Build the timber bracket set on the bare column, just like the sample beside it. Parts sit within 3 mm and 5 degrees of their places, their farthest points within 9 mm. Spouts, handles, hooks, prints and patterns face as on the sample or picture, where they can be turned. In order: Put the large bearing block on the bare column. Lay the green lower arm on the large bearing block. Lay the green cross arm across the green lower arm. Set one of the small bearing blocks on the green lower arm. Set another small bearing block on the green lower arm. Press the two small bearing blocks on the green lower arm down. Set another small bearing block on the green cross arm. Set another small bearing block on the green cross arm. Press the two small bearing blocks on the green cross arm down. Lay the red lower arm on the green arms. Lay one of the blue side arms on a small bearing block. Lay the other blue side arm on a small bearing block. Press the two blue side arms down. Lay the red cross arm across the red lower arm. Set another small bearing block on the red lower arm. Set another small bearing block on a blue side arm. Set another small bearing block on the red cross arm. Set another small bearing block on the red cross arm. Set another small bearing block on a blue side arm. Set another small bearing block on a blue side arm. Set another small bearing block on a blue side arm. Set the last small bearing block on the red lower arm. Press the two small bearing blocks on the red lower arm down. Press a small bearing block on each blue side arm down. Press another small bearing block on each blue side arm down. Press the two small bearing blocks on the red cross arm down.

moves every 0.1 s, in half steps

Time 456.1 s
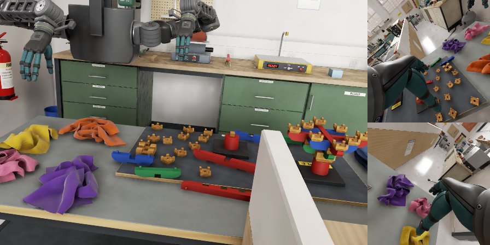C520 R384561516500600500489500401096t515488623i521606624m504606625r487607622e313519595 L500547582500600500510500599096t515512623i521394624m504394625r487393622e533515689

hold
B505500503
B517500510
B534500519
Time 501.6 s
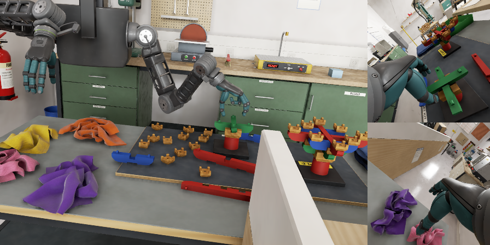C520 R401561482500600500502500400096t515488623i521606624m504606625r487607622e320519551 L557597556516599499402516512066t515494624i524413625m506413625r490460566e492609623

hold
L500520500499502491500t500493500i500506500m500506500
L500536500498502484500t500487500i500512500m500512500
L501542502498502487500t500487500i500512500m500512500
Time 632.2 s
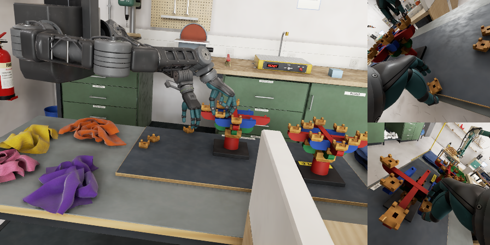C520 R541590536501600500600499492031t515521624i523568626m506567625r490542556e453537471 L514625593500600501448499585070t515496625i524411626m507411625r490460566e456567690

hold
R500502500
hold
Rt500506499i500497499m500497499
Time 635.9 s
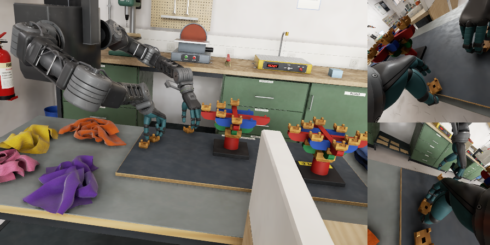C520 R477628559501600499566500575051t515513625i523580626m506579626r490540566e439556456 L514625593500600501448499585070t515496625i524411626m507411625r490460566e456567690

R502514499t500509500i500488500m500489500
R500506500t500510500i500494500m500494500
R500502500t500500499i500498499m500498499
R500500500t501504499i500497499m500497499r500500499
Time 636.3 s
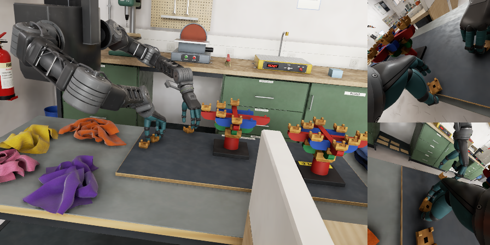C520 R477630559500600500566500575034t515521625i524570626m506569626r490540566e439557456 L514625593500600501448499585070t515496625i524411626m507411625r490460566e456567690

R500490500t501508498i500494499m500494498r500500497
R500472500500502500500t501511498i499494499m500494498
R503442500500508500500r500500497
R504416499500516500500t501512498i499493499m500494498r500500497
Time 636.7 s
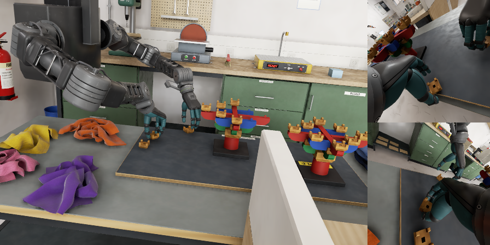C520 R477625559500600500567500574032t515521624i523568625m506567625r490540563e439555455 L514625593500600501448499585070t515496625i524411626m507411625r490460566e456567690

R509396499500520500500
R512388496500524500500r500500497
R518384495498524501500
R527386493498524501500r500501497
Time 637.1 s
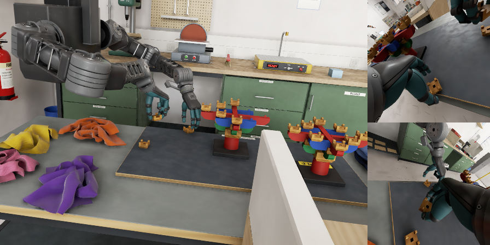C520 R479606559500600500577500564032t515521624i523568626m506567625r490540560e441545454 L514625593500600501448499585070t515496625i524411626m507411625r490460566e456567690

R541390488500524500500
R554398484500524500500
R571412479500524500500r500501498
R588430475500526500500
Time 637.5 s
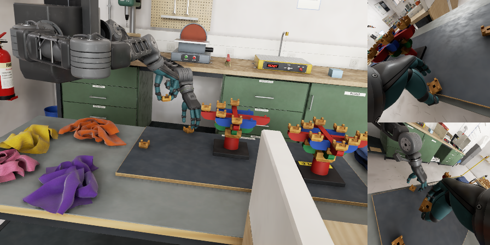C520 R490582556500600500587500549032t515521624i523567626m506567625r490542557e443534455 L514625593500600501448499585070t515496625i524411626m507411625r490460566e456567690

R601458470500526500500
R607480468500524500500
R611498466500524500500
R612504465500524500500
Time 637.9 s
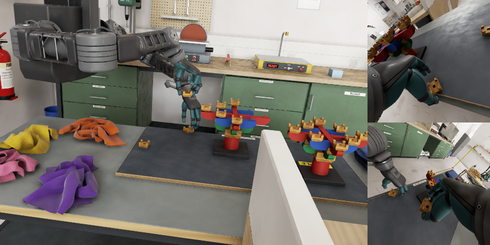C520 R511577550499600500594501533032t515521624i523567626m506567625r490542556e446532460 L514625593500600501448499585070t515496625i524411626m507411625r490460566e456567690

R614508464500524500500
R612508465499524498500
R612510465499526498500
R612510465499526498500
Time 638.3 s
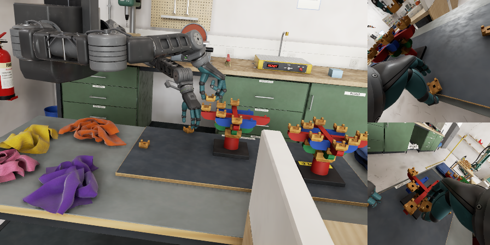C520 R533578543499600500599501516032t515521624i523567626m506567625r490542556e451532468 L514625593500600501448499585070t515496625i524411626m507411625r490460566e457567690

R612510465499524498500
R612510468499524498500
R612516468499524498500
R606520469499524498500
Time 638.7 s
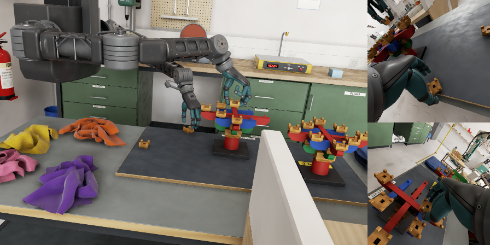C520 R556580536498600500600502499031t515521624i523567626m506567625r490542556e458534483 L514625593500600501448499585070t515496625i524411626m507411625r490460566e457567690

R586526473499520498500
R563530482499516498500
R536528489
R517520496
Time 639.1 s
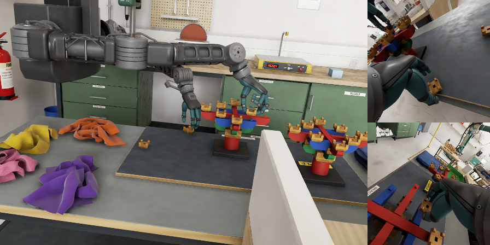C520 R569585532498600501599502488032t515521624i523567626m506567625r490542556e461537500 L514625593500600501448499585070t515496625i524411626m507411625r490460566e457567690

hold
hold
R501500502500500497500
hold
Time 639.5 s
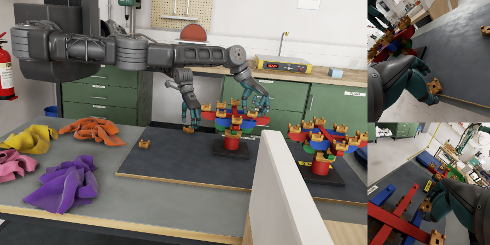C520 R570586532499600500599501488032t515521624i523567626m506567625r490542556e461537501 L514625593500600501448499585070t515496625i524411626m507411625r490460566e457567690

R500502500
hold
R500504500501498502500
R503510500504492499500
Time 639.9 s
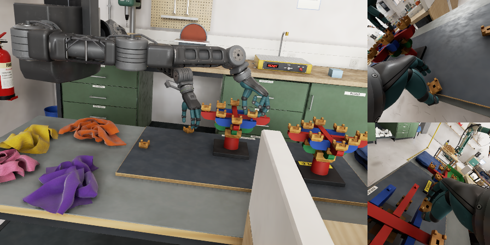C520 R570587532499600500599501488032t515521624i523567626m506567625r490542556e461537500 L514625593500600501448499585070t515496625i524411626m507411625r490460566e456567690

R503514500506490498500
R502516499504494499500
R500512500
R498510501
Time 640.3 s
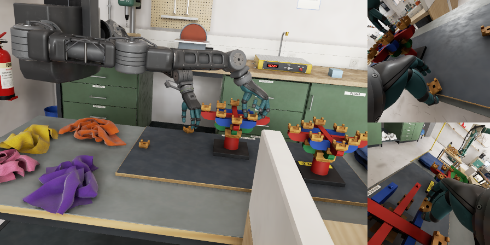C520 R570589532499600503600501493031t515521624i523567626m506567625r490542556e461539500 L514625593500600501448499585070t515496625i524411626m507411625r490460566e456567690

R497508500
hold
R497506500
hold
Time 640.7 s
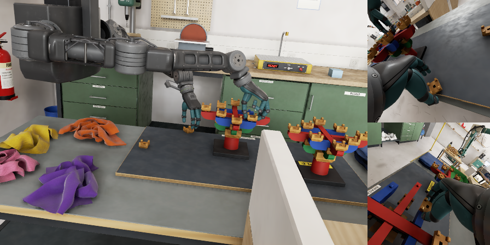C520 R570590532500600503600501493031t515521624i523568626m506567625r490542556e461540499 L514625593500600501448499585070t515496625i524411626m507411625r490460566e456567690

hold
R498504501
Le489522495
Le482542488
Rm500495499r500501500 Le475554486
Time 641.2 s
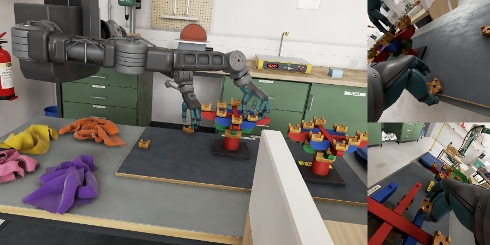C520 R570590532500600503600501493031t515521624i523568626m506567625r490542556e461540499 L514625593500600501448499586070t515496625i524411626m507411625r490460566e455571689

L500500500e473554482
Le469558478
L501500502e468562471
Le467566467
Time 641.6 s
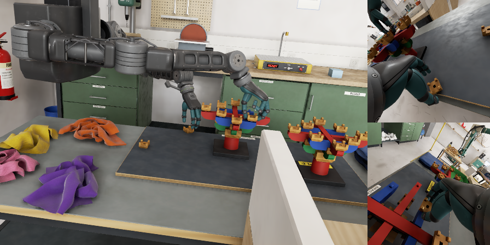C520 R570590532500600503600501493031t515521624i523568626m506567625r490543556e461540499 L514625593500600501448499586070t515496625i524411626m507411625r490460566e449582685

Le465566461
Le464566452
L498500501e471552459
Le484528477
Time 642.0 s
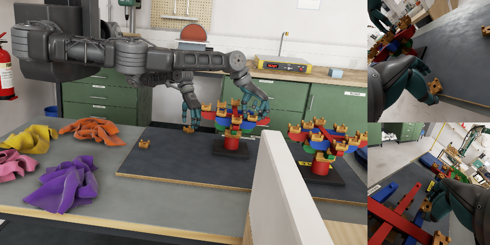C520 R570590532499600503600501493031t515521624i523568626m506567625r490543556e461540499 L514625593500600501448499586070t515496625i524411626m507411625r490460566e442595676

hold
L501498502
hold
L500500500
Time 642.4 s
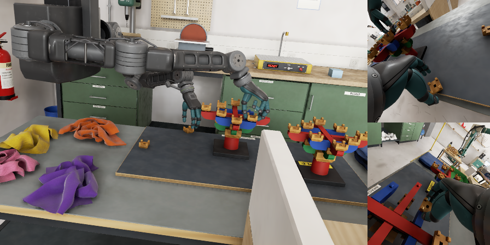C520 R570590532499600503600501493031t515521624i523568626m506567625r490543556e461540499 L514625593500600501448499586070t515496625i524411626m507411625r490460566e442595675

Rt501508499i500495499m500496499 L499506498t500493500i499507500m500507500
Rt500502500i500499500m500499500 L499522498t500489500i499511500m500512500
R500502500t500499500i500501500m500501500 L497538500t500489500i500511500m500512500
Rt500497500i500504500m500504500 L497538500t500490500i500512500m500512500
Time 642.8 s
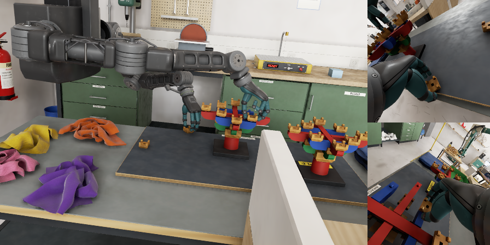C520 R570590532499600503600501493034t515519624i524569626m507568626r490543556e461540499 L514630593500600501449499586048t515486625i524422626m507422625r490460566e441596675

R500498500t500495500i500507500m500507500 L497526500t500490500i500512500m500512500
R500486500t500489500i500514500m500514500r500498505 L502512499t500491500i500508500m500505500
R497472495t500491500i500510500m500511500r500497506 L502506499t500491500i500506500m500506500
R483456480t500497500r500497507 Lt500499499i500502499m500502499
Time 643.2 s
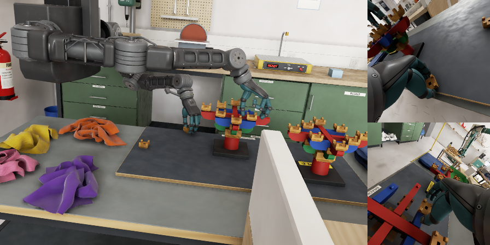C520 R570587532499600503600501493056t515510625i524581626m507581626r490541561e461539498 L514632593500600501449499586033t515478625i524430626m507430626r490460566e440597675

R467446460t500502500r500499506 L500498500t501495498i499504498m500505498r500500498
R446452438498500501500 L499490498t501491497i499506498m499506497r500500497
R430466425498500501500 L500472500498498501500i499505499m499504499
R422478418 L500444500500490500500t501489498i500505499m500505499r500500497
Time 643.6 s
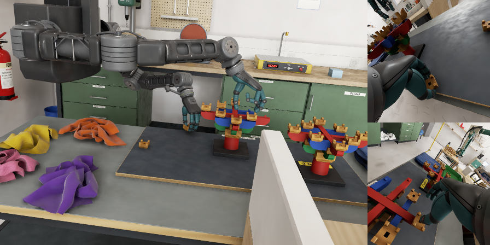C520 R559578519500600502600500493054t515512625i524581626m507582626r490540565e456534478 L514629593499600501448499585032t515478624i523431625m506432625r490460563e440596675

R421484416 L504418499501482502500r500500497
R423488415498500501500 L511398495501476502500i500506499
R423490415 L519390492500474500500r500500497
R423490415 L528390485502472499500
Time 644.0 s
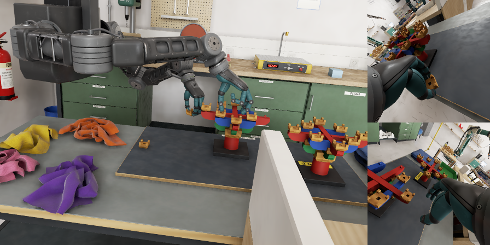C520 R543576502500600501600500492054t515512625i524581626m507582626r490540566e443532456 L517609591499600501434499575032t515479624i524432625m507432625r490460559e447595673

R420492415 L538396481501472502500
R422492413498500501500 L552402473501472502500r500499498e583486437
R423492415 L563410468500472500500
R423492415 L572422459502472499500
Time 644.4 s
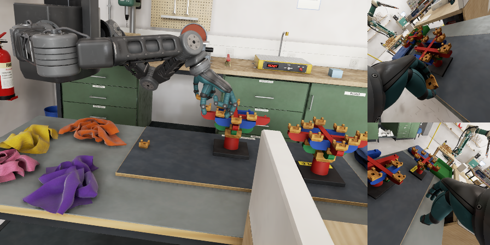C520 R529574487500600501600500492054t515512625i524581626m507582626r490540566e427532441 L526591587499600501422498563032t515479624i524432625m507432625r490459557e463591662

R425494418498500501500 L581432455502472499500r500499499
R438498433 L589444452502474499500
R457500452 L595454450500474500500
R475504471 L596460449500472500500r500499499
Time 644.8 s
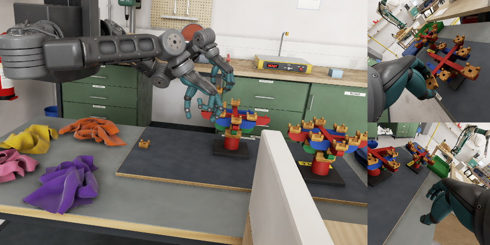C520 R517574473500600500600500492054t515512625i524581626m507582626r490540566e411533433 L543580578498600502412497547032t515479624i524432625m507432625r490458556e478583646

R487506485 L598464448502472499500
L600476447502472499500
L598496448500472497500
L589530452500472497500
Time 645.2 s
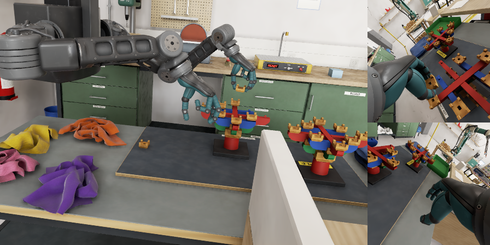C520 R515575471500600500600500492054t515512625i524581626m507582626r490540566e409533432 L563575568497600503404497528032t515479624i524432625m507432625r490457555e488572629

L573560461500474497500
L546572475500478497500
L522564489499484498500
L506544498
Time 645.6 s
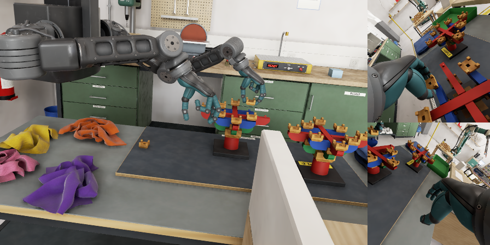C520 R515575471500600500600500492054t515512625i524581626m507582626r490540566e409533432 L574587562498600503401497512032t515479624i524432625m507432625r490457555e488570621

L503526500499496498500
hold
L500504500
hold
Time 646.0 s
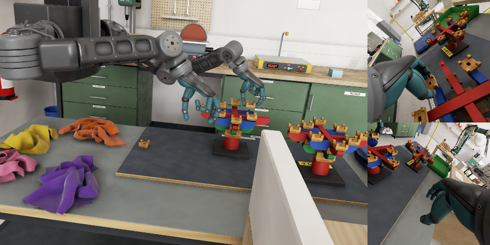C520 R515575471500600500600500492054t515512625i524581626m507582626r490540566e409533432 L574589562498600503401498511032t515479624i524432625m507432625r490457555e488572621

hold
L500502500
L500508500503502500500
L499514498506504501500
L499516498
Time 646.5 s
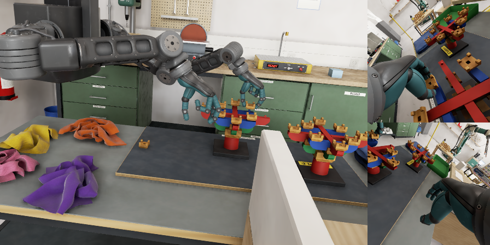C520 R515575471500600500600500492054t515512625i524581626m507582626r490540566e409533432 L574590562498600504401498512032t515479624i524432625m507432625r490457555e487572621

L499514498
L500512500
L498510501
L498508501501500502500
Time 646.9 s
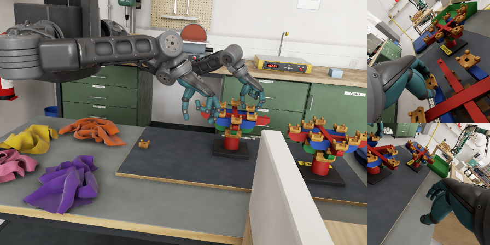C520 R515574471500600500600500492054t515512625i524581626m507582626r490540566e409533432 L574593562498600505401498513032t515478624i524432625m507432625r490457555e487573621

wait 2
Lt501492499i499504499m499504499
L498502501t500497500i500501500m500501500
L500500500t500501500i500499500m500499500
L500498500t500503500i500497500m500497500
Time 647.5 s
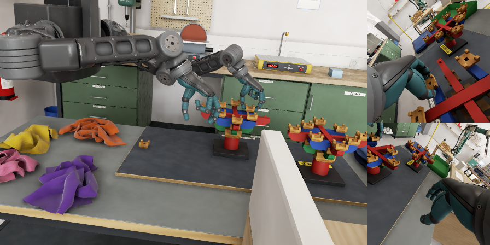C520 R515575471500600500600500492054t515512625i524581626m507582626r490540566e409533432 L574593562498600505401497513033t515479624i524431625m507431625r490457555e487573621

L500490500t500505500i500495500m500495500
L498476501t500517500i500482500m500482500r500502505
L497446502t500515500i500482500m500482500r500501505
L489422505t500510500r500500506
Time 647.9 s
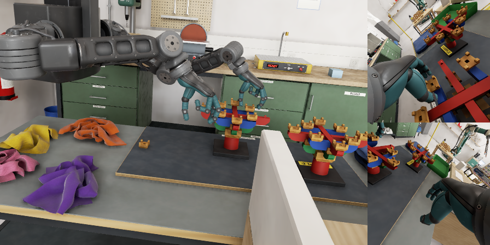C520 R515575471500600500600500492054t515512625i524581626m507582626r490540566e409533432 L573588562497600505401497513062t515493624i524416626m507416626r490459559e488571620

L467412516r500501506
L440426530
L416460540499500498500r500501503
L402496545e476548563
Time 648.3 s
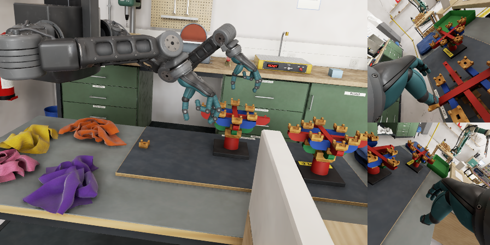C520 R515574471500600500600500492054t515512625i524581626m507582626r490540566e409533432 L563573567499600505401498513070t515496624i524411625m507411625r490460565e488571626

L399526547498498501500r500500501
L400540546
L402550542
L402552538
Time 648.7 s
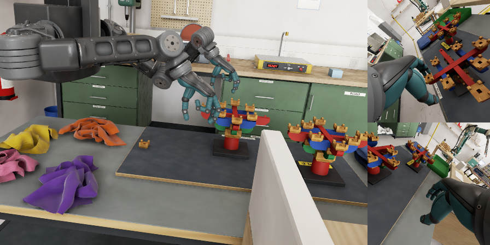C520 R515575471500600500600500492054t515512625i524581626m507582626r490540566e409533432 L546578574499600504401499513070t515496624i524411625m507411625r490460566e480583639

L399556530
L399556520
L397558507498500501500
L399556496
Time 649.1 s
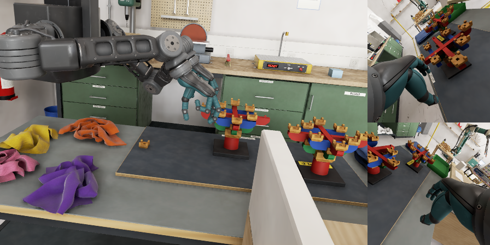C520 R515575471500600500600500492054t515512625i524581626m507582626r490540566e409533432 L523590579499600504401499513070t515496624i524411625m507411625r490460566e468594648

L400556483e451534520
L404556472500498500500e459530507
L410554459e463530492
L411554447e467530477
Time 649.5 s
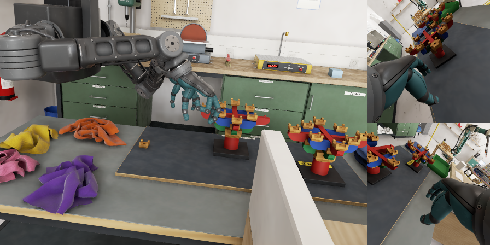C520 R515575471500600500600500492054t515512625i524581626m507582626r490540566e409533432 L506600575500600503401499512070t515496624i524411625m507411625r490460566e459600650

L415550438498500501500e471528466
L419550434
L422548431
L425550428498500501500
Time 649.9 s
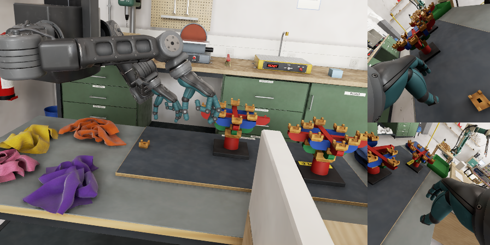C520 R515575471500600500600500492054t515512625i524581626m507582626r490540566e409533432 L487612561500600503401499512070t515496624i524411625m507411625r490460566e453606642

L425550428
L427550432
L439544445
L454534459
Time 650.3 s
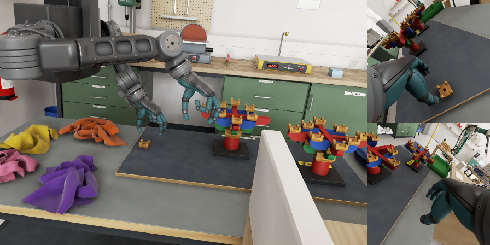C520 R515575471500600500600500492054t515512625i524581626m507582626r490540566e409533432 L473622548500600502401499512070t515496624i524411625m507411625r490460566e447610632

L474522477e491504487
L487514489e499500496
L498506497
hold
